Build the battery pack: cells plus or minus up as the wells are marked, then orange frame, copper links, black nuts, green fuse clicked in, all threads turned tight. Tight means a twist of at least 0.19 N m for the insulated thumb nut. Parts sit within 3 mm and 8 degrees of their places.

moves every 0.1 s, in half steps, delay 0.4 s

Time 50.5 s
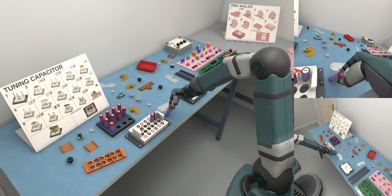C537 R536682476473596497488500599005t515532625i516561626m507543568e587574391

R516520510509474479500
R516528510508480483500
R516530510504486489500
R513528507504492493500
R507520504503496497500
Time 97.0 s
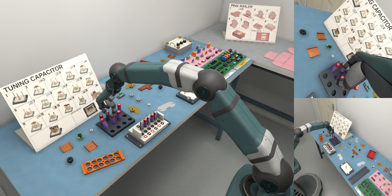C537 R461671447527596497411526538013t515527624i515567625m506543574e550594394

R496506501
R498502500500500500500
R500500500
hold
R502500500
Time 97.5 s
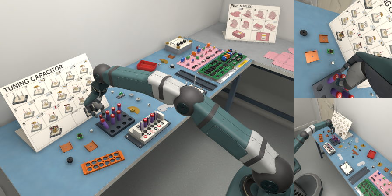C537 R451675447533594500409532528013t515527624i515567625m506543574e537613398

R502508500
R506514501
R508520500
R510524500502498500500
R506520499
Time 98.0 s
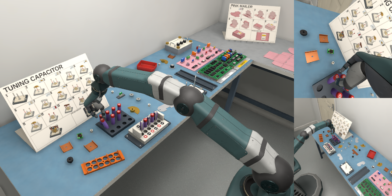C537 R451676447533594500409532528013t515527624i515567625m506543574e537613398

R504512499500500500500
hold
hold
hold
Rt500504500i501495500
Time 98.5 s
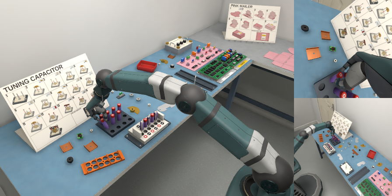C537 R453680447533594501409531527013t515527624i515567625m506543574e539611398

hold
Ri501495500
Rt500503500i500495500
Rt500503500i500495500
Rt500499500i500498499
Rt500504499i500495498m500500499
Rt500509497i501492497m500500497
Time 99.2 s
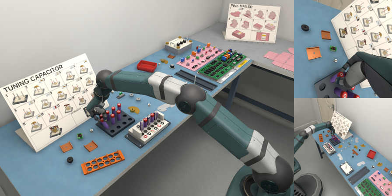C537 R453681447533594501409532527008t515530624i516562626m506544574e539611398

Rt501511497i501491497
R500500500m500500497
R502500500500504502500m500500497
R504500501501510506500m500500497
R508498502500516510500m500500497
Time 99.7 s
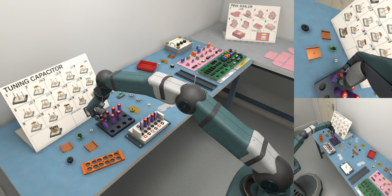C537 R453681447533594501409532527006t515530624i516559625m506544573e539611398

R512496503501520515500
R512496503500524518500m500500497
R514496503502524521500
R516496503503522523500
R516496501503520525500m500500497
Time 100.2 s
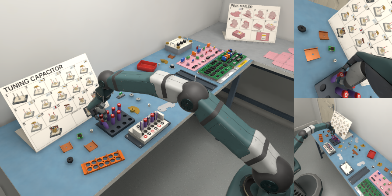C537 R454681447529596498410528533006t515531624i516559625m506544569e541607397

R514498501503516523500
R512500501504512519500
R508500500504506511500
R504498501501502504500
hold
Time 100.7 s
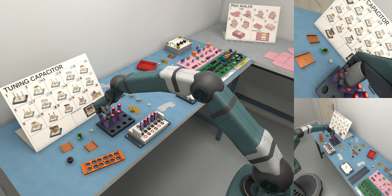C537 R457680448508600496415509552006t515531624i516559625m507544565e549595394

R500500500
hold
R500492500
R500480500
R500458500
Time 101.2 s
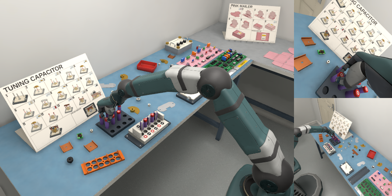C537 R458680448498600498418500557006t515531624i516559625m507544563e552591392

R500434500
R507422497
R518424494
R535440487500502500500
R558462478
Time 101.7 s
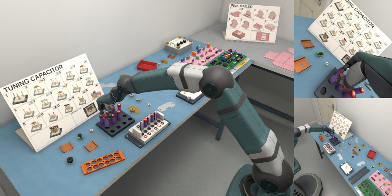C537 R458674448498600498418500557006t515531624i516559625m507544563e553590391

R576480471500504500500
R589492468
R591500468498504498500
R584502469498504498500
R567502473
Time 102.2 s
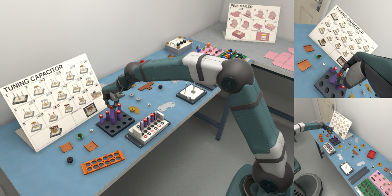C537 R468658444498600498419499558006t515531624i516559625m507544563e563581386

R547500483500502500500
R526502493
R511502498
R502500500498500498500
hold
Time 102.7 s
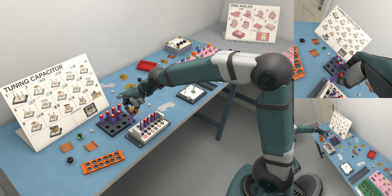C537 R489658436498600498421499561006t515531624i516559625m507544563e580571376

hold
R507498508500502500500
R515502517500506500500
R520516523500506500500
R520534523500506500500
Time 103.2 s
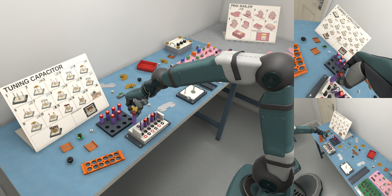C537 R491658435499600498421500561006t515531624i516559625m507544563e582570374

R513556515
R505568507
R502560502
R500546500
R502534500
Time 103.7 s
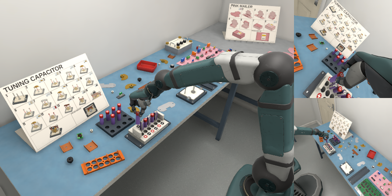C537 R495664440498600498424500565006t515531624i516559625m507544563e582570376

R500526500
R500520500
R500516500
hold
hold
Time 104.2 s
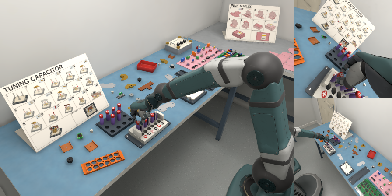C537 R495677440499600498424500565006t515531624i516559625m507544563e577573380

hold
Rt501505499i501496499
R500500500t500501500i500499500
Rt500498500i500502500
Rt500496500i500504500
hold
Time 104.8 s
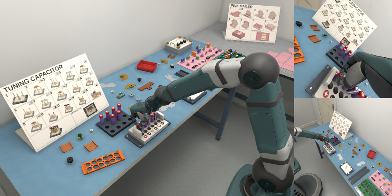C537 R495680440498600498424500565006t515531624i516559625m507544563e575574381

Ri500503500m500500501
Rt501500500i499503500m500498503
Rt500501500m500499507
R500494500t500500501m500500505
R500482500i500501500m500500504
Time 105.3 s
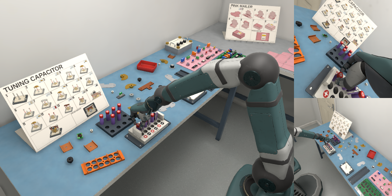C537 R495680440498600498424500565012t515527624i516564625m507544563e575574381

R495468505m500500502
R487458514m500500502
R469462530t500500499m500500502
R447476548502498500500m500500502
R432490561502498498500m500500502
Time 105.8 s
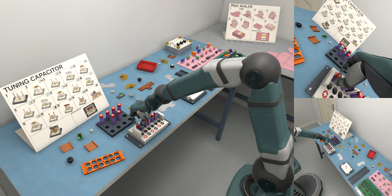C537 R495677440498600498424500565013t515527625i515567625m507543570e576573381

R427496566502498498500
R431506563m499501502
R442520553502498500500
R459534538
R477542520
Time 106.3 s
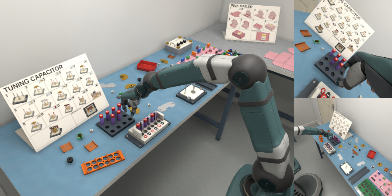C537 R482670452500600499423500564013t515527624i515567625m507542573e570577386

R492538509
R498526502
R500516500
hold
hold
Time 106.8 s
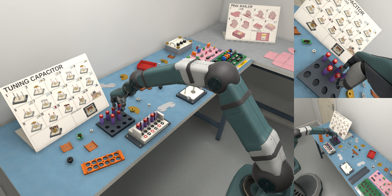C537 R471678462500600500423500563013t515527624i515567625m506543574e558589396

hold
Rt500504500i500495500
hold
Ri500495500
Rt500503500i500495500
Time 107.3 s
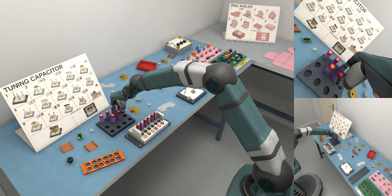C537 R471681462500600500423500563013t515527624i515567625m506543574e557590397

Rt500503500i501495500
Rt499500500i500498499
Rt500503499i500497498m500500498
Rm500500497
R500488500t501506499i501496500
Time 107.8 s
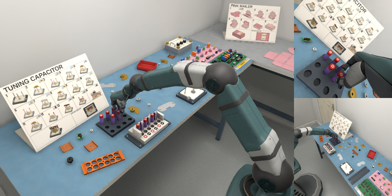C537 R471681462500600500423500563007t515530624i515561626m506543574e557590397

R500466500m500500497
R502438500500500500500m500500497
R504414501t500504499i500495498
R520416504498506502500
R547444512495516505500
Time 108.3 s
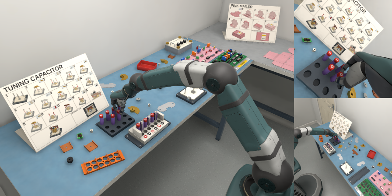C537 R471679462500600500423500563006t515531624i516561626m506544572e557590396

R570474517492526507500
R586494518490530508500
R592502520490534510500
R593504522491534512500
R593504522492534510500
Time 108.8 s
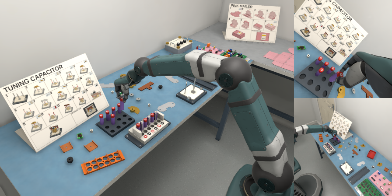C537 R477661464497600498428499569006t515531624i516560625m506544569e564583392

R596506521492534510500
R595506523493534513500
R595504523495534513500
R594504520495534513500
R596506521495534513500
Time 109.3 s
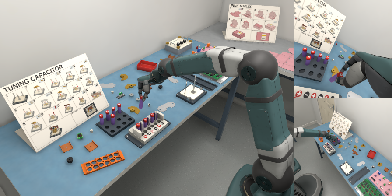C537 R501662468485598492454500589006t515531624i516560625m506544569e578575388

R586516518497530512500
R568534515498524508500
R545558510499516506500
R521580507
R511578506501498496500
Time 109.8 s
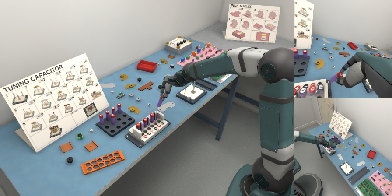C537 R526663473470595495485500599006t515531624i516560625m506544569e588571383

R516554510503490488500
R524530513502484482500
R525514516503478476500
R523512517505474475500
R521514515505472475500
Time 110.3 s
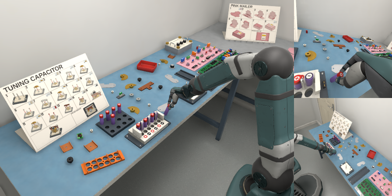C537 R534681475468595497492500600006t515531624i516560625m506544569e587573389

R520514512507472477500
R520516512509472477500
R518522512509474479500
R516530510508480483500
R515532507504486489500
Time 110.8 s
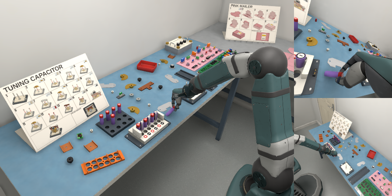C537 R541685479490599497470500595006t515531624i516560625m506544569e587575394

R511528504503492495500
R507518504
R503508503500500500500
hold
hold
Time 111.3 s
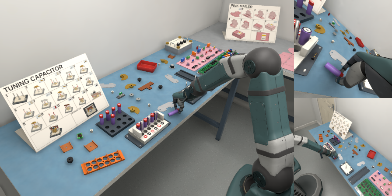C537 R546692482505600503453500588006t515531624i516560625m506544569e586578398

hold
Rt500502500i500499500
Rt500499500i500499500
Rt500498500i500502500
Rt500496500i500504500
Rt500495500i499507500m500500501
Rt500497500m500500502
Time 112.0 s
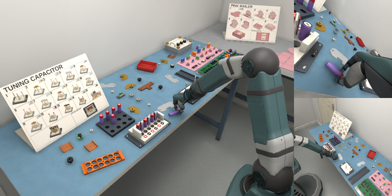C537 R546694482506600503452500588006t515530624i516560625m506544569e585579400

Rt500499500m500499503
Ri500502500m500499503
R493500494500498500500m500500502
R482498488500496500500m500501502
R467498481500496502500
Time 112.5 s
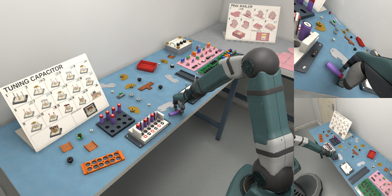C537 R546694482506600503452500588015t515525625i515566625m506544570e585579400

R453500473496498507500m500500501
R454502474496502509500
R469504481496504507500
R484504490
hold
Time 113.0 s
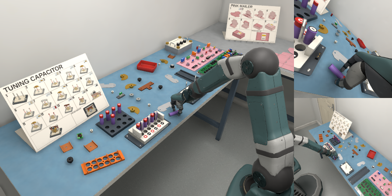C537 R543694480505600503450500587015t515525625i515568625m506544574e584578399

hold
hold
Rt501500500
Rt501506500i500495500
hold
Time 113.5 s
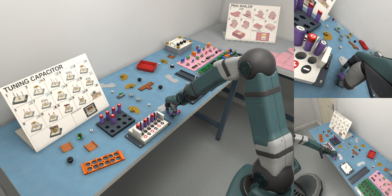C537 R535694476500600501452500588015t514526625i515568625m506543574e582579398

Ri500494500
Rt500505500i500494500
Rt500505500i501494500
Rt500503500
Rt500502499i501496499m500500499
Rm500500498
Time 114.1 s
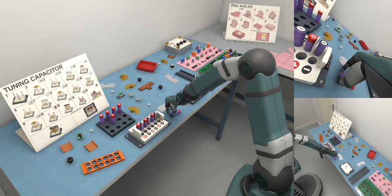C537 R535694476500600501452500588008t515531625i515563626m506543574e582579398

R502498500m500500497
R502490500501496496500
R503476503504490493500
R507464504506484489500
R513456507509482488500
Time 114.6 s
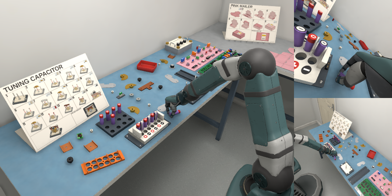C537 R535694476500600501452499588006t515531625i516561626m506543573e582578398

R518454510509480486500
R518456510512476484500
R515456507514474483500
R509458504513478486500
R506466501510484490500
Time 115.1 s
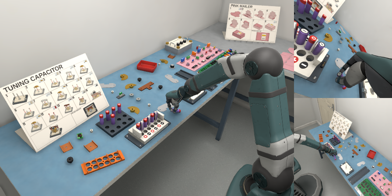C537 R538686477508599507441500581006t515531625i516561626m506543571e584576394

R504480501506490493500
hold
hold
R500500500
hold
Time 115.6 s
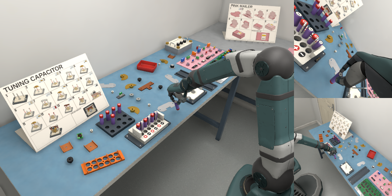C537 R541675479518596520427500568006t515531625i516561626m506543571e588573388

R500498500502496498500t502503499i500498499m500500499
R498494498507490495500
R499490496512484492500
R499486496517478489500
R499486496519474486500
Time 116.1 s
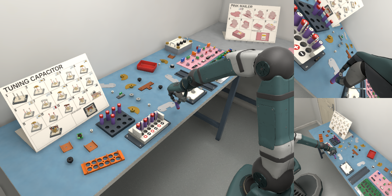C537 R541675479519596520426500567006t515531625i516561626m506543571e588572388

R498484498521474486500
R501484496521476486500t499503499
R501484496523478489500
R499484496521482490500
R499486496516486493500
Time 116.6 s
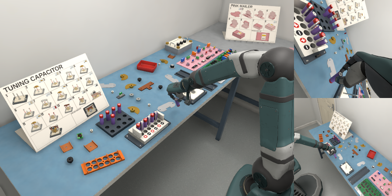C537 R541671479523590538415500552006t517531624i516561626m506544570e589571384

R499480494504496499500
R496468491489508506500
R489460483478516509500
R487464475473518513500
R482476468473520513500
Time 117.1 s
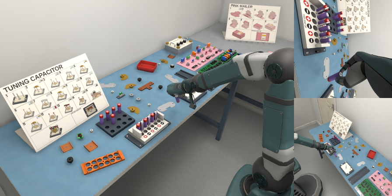C537 R541667478522580556407500537006t516531624i516561626m506544570e591570380

R480486461475520513500
R478494459476520515500
R478496459478522516500
R478498459478524516500
R480498461478524516500
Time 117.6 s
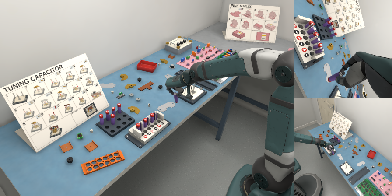C537 R537659471521591535414500551006t516531624i516561626m506544570e594568375

R480498461480524516500
R482498461482524517500
R483498464484522517500
R486500470489518514500
R490500481492512509500
